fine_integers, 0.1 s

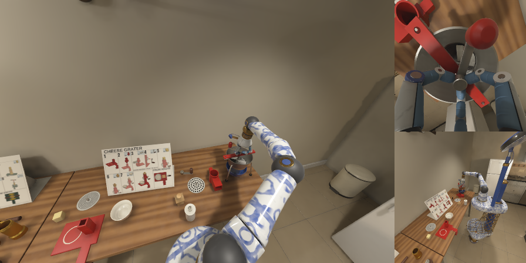R 428 -470 198, 11 -1 -99, 13 -99 2, 19, tips 0 -19 129, 13 10 130, -13 10 129. Base. Camera 13 110 823, 71 -42 -57, -51 -86 0
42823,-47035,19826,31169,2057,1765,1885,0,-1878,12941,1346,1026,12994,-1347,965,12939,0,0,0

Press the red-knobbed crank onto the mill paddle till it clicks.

42947,-47229,19717,31170,2058,1759,309,0,75,11724,-1188,-657,10701,1081,-625,10712,-6,7,-1
